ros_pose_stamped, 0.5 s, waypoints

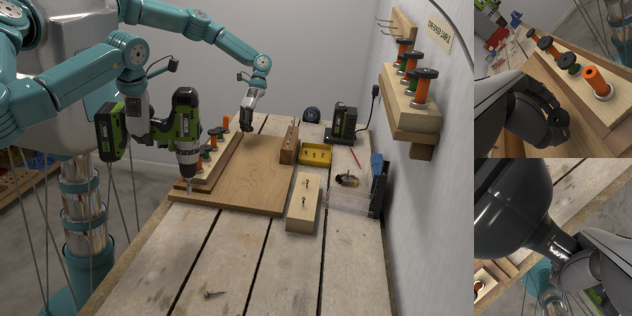R 346 -182 257, -8 73 -68, 7 -67 -74, 0, tips 14 58 109, 21 44 88, 5 37 78. L 471 342 91, 0 0 -100, 8 100 0, 33, tips 15 -23 124, 21 -71 125, 4 -72 125. Base. Camera 748 -1034 648, -20 88 -44, 97 24 3
right_pose: {position: {x: 0.3463, y: -0.1825, z: 0.2566}, orientation: {x: -0.914, y: -0.050, z: 0.024, w: 0.402}}
right_gripper: {position: 0.0000}
right_thumb: {thumb_x: 0.0145, thumb_y: 0.0585, thumb_z: 0.1087}
right_index: {index_x: 0.0209, index_y: 0.0443, index_z: 0.0880}
right_middle: {middle_x: 0.0049, middle_y: 0.0371, middle_z: 0.0784}
left_pose: {position: {x: 0.4711, y: 0.3421, z: 0.0911}, orientation: {x: -0.041, y: -0.999, z: -0.002, w: 0.000}}
left_gripper: {position: 0.0332}
left_thumb: {thumb_x: 0.0150, thumb_y: -0.0233, thumb_z: 0.1240}
left_index: {index_x: 0.0213, index_y: -0.0706, index_z: 0.1251}
left_middle: {middle_x: 0.0041, middle_y: -0.0724, middle_z: 0.1250}
base: {forward: 0.0000, left: 0.0000, turn_left: 0.000}

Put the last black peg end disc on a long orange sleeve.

right_pose: {position: {x: 0.3456, y: -0.1836, z: 0.2607}, orientation: {x: -0.918, y: -0.054, z: 0.015, w: 0.393}}
right_thumb: {thumb_x: 0.0203, thumb_y: 0.0899, thumb_z: 0.0805}
right_index: {index_x: 0.0191, index_y: 0.0326, index_z: 0.0748}
right_middle: {middle_x: 0.0057, middle_y: 0.0349, middle_z: 0.0687}
left_pose: {position: {x: 0.4024, y: 0.3481, z: 0.1546}, orientation: {x: -0.115, y: -0.993, z: 0.000, w: 0.001}}
left_gripper: {position: 0.0179}
left_thumb: {thumb_x: 0.0160, thumb_y: -0.0373, thumb_z: 0.1210}
left_index: {index_x: 0.0204, index_y: -0.0615, index_z: 0.1232}
left_middle: {middle_x: 0.0047, middle_y: -0.0680, middle_z: 0.1239}
base: {forward: 0.0000, left: 0.0001, turn_left: 0.000}
